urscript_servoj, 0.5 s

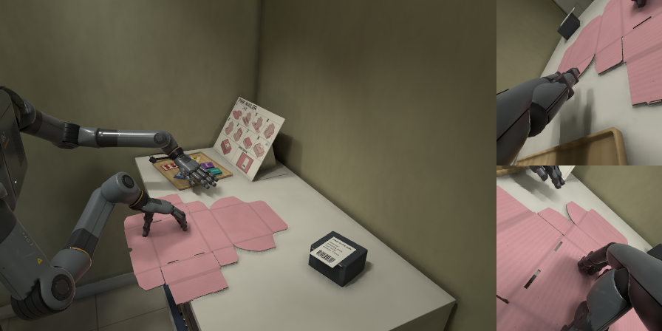R joints 17 21 -59 111 -12 -83 66, 477 6 16, 7 0 -100, 100 2 7, 96, tips 16 -14 121, 29 106 123, 6 107 124, -18 107 121. L joints 27 48 -28 84 80 -48 -49, 650 254 12, 24 -6 -97, -51 84 -18, 28, tips 58 -103 74, 33 -141 98, 6 -153 102, -22 -144 97. Torso joints 632. Base. Camera 327 -946 681, 39 82 -42, 91 -41 3
servoj([0.2957, 0.3707, -1.0264, 1.9397, -0.2115, -1.4426, 1.1482]) # right
rq_move(0) # right
set_thumb([0.016, -0.014, 0.121]) # right
set_index([0.029, 0.106, 0.123]) # right
set_middle([0.006, 0.107, 0.124]) # right
set_ring([-0.018, 0.107, 0.121]) # right
servoj([0.4692, 0.8325, -0.4933, 1.4718, 1.3999, -0.8353, -0.8625]) # left
rq_move(182) # left
set_thumb([0.058, -0.103, 0.074]) # left
set_index([0.033, -0.141, 0.098]) # left
set_middle([0.006, -0.153, 0.102]) # left
set_ring([-0.022, -0.144, 0.097]) # left
set_torso([0.632])
set_base([0.000, 0.000, 0.0000])

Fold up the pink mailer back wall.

servoj([0.2105, 0.4436, -1.1522, 1.8936, -0.6464, -1.2575, 1.3918]) # right
set_thumb([0.017, -0.013, 0.122]) # right
servoj([0.4644, 0.7956, -0.5072, 1.4148, 1.4026, -0.8070, -0.9153]) # left
rq_move(181) # left
set_index([0.033, -0.142, 0.096]) # left
set_base([0.000, 0.000, 0.0001])
